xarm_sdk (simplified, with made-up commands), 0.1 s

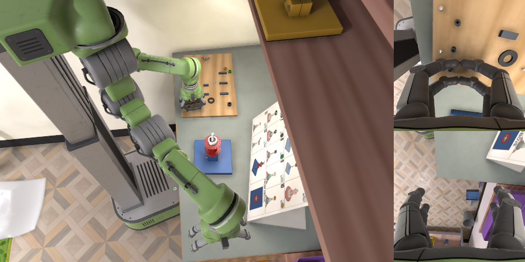R 192 -622 262, 0 0 -100, 98 -18 0, 126, tips 18 -74 147, 18 74 147, -18 74 147, -18 -74 147. L 343 -14 19, 0 0 -100, 98 -21 0, 1, tips 19 9 131, 18 -8 131, -18 -7 130, -18 6 130. Base. Camera 110 -768 1062, 16 51 -85, 92 -38 -5
right.set_servo_cartesian([191.6, -622.2, 262.4, -179.8, -0.1, 79.4])
right.set_gripper_position(850)
right.move_thumb(18.4, -73.8, 146.7)
right.move_index(18.4, 73.7, 146.7)
right.move_middle(-18.4, 73.7, 146.7)
right.move_ring(-18.4, -73.7, 146.7)
left.set_servo_cartesian([342.9, -14.0, 18.8, 179.9, -0.3, 77.8])
left.set_gripper_position(4)
left.move_thumb(18.6, 8.5, 130.6)
left.move_index(18.4, -8.1, 130.7)
left.move_middle(-18.4, -7.1, 129.8)
left.move_ring(-18.4, 5.9, 130.2)
base.move(0.0, 0.0, 0.0)

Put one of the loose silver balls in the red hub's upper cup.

right.set_servo_cartesian([191.5, -622.4, 262.4, -179.8, -0.1, 79.4])
left.set_servo_cartesian([341.0, -38.3, 52.3, 180.0, 0.2, 73.3])
left.set_gripper_position(1)
left.move_thumb(18.6, 5.7, 128.9)
left.move_index(18.4, -4.2, 128.6)
left.move_middle(-18.4, -5.5, 128.7)
left.move_ring(-18.4, 3.4, 129.1)
base.move(0.1, 0.0, 0.0)
